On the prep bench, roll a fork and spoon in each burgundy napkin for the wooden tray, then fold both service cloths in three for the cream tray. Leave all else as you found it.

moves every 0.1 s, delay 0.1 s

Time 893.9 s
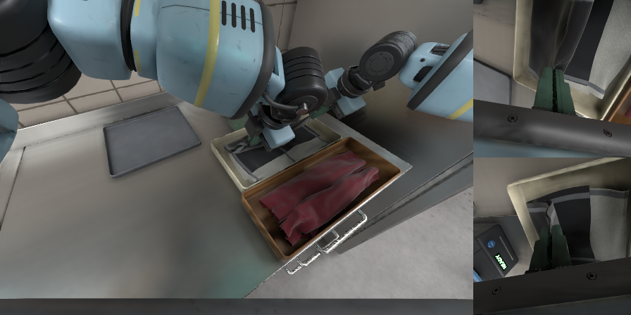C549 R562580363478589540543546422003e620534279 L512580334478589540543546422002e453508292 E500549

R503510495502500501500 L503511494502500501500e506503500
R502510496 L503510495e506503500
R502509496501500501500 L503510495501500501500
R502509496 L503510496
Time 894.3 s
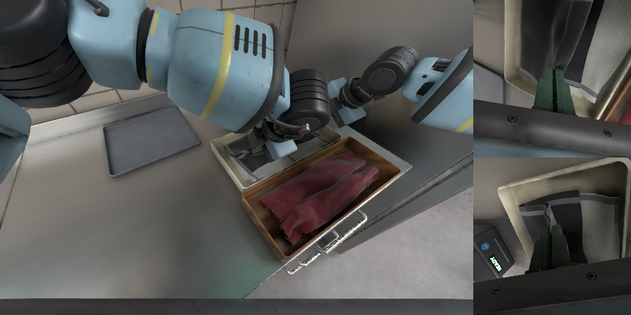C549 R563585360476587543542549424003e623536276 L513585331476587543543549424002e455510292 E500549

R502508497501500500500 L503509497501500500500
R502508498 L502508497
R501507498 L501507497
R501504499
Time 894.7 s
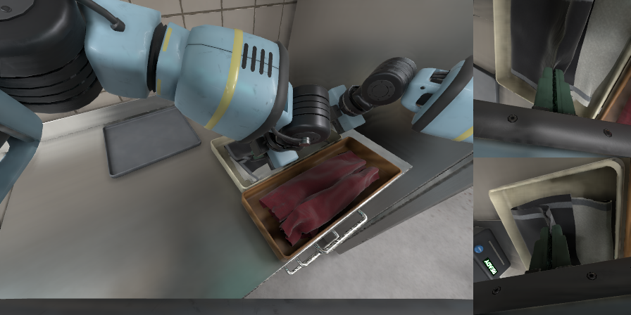C549 R564589359476587543542550424003e625538275 L514589330476587544542550424002e457511292 E500549

hold
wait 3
L500500500
R500501500 L501502499
R501503499 L501503498
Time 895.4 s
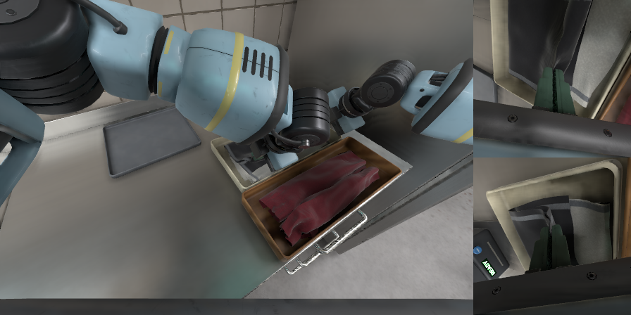C549 R564590359476587543542550424003e625538275 L514589329476587544542550424002e457512293 E500549

R501504498 L502504497
R501505497 L502505497
R502506497 L502506497
R502506498 L502506496
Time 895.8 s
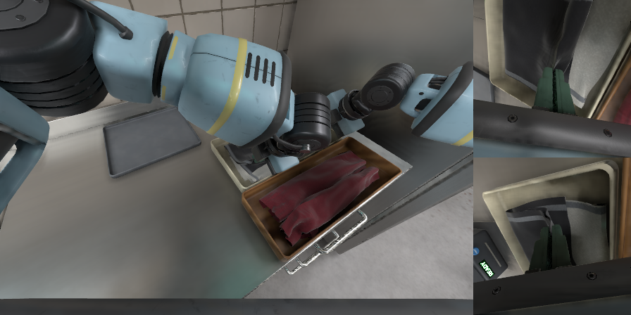C549 R565591358476587543542550424003e626539274 L515591328476587544542550424002e458513293 E500549

R501506498 L502507496
R501506497 L502507497e500508503
R502505497 L501505498e499512505
R502504498 L501504498e499510504
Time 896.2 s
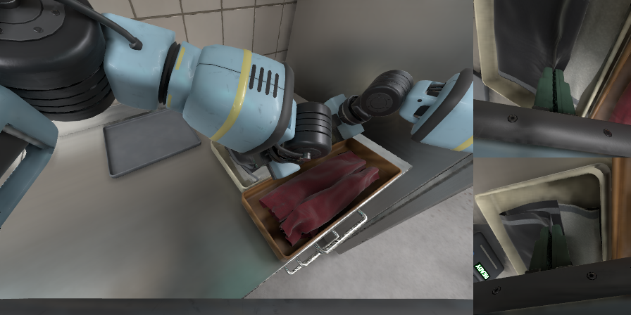C549 R565594357476587543542550424003e626540273 L516593327476587544542550424002e459515293 E500549

hold
hold
hold
hold
R499499501500500500510 L499500501500500500510
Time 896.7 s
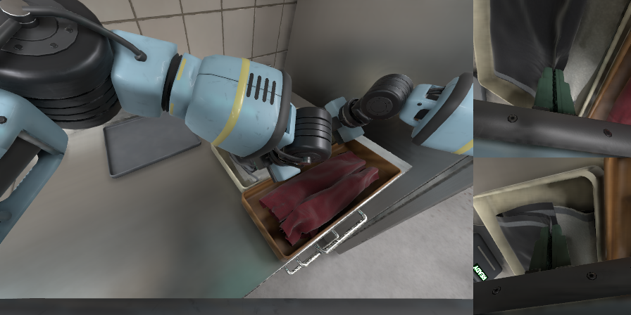C549 R566595356476587543542550424003e627541273 L516595326476587544542550424002e459517294 E500549

R499499502 L499499502
R499499502 L499499502
R499499502 L499499502
hold
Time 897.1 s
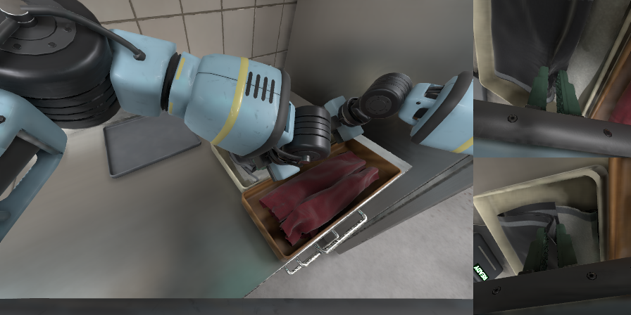C549 R566595357476587543542550424013e627540273 L516595327476587544542550424012e458517294 E500549

L500500500
R501499497 L502499497
R503499493 L503499494
R505498491 L505498491
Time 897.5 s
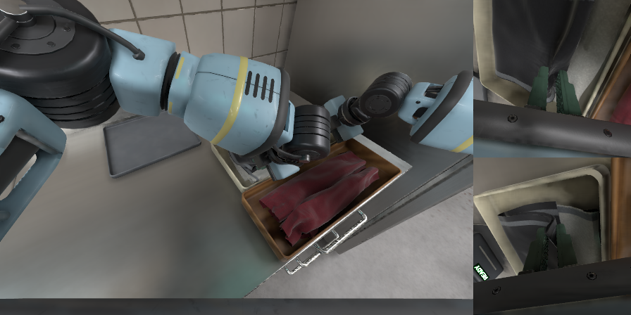C549 R566595357476587543542550424013e627540273 L516595327476587544542550424012e458517294 E500549

R506498491 L506498490
R506497491 L505496491
R505495491 L504494492e501501500
R504491492 L504491492e501503501
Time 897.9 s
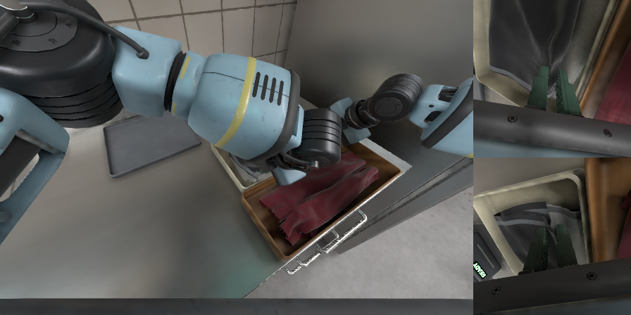C549 R568594353476587543542550424013e630540269 L518593323476587544542550424012e460516294 E500549

R504487493500500500505 L504488493500500500506e499502501
R503481494 L503482494e499496499
R503478494500500500507 L502477495500500500505
R503475496 L502474496
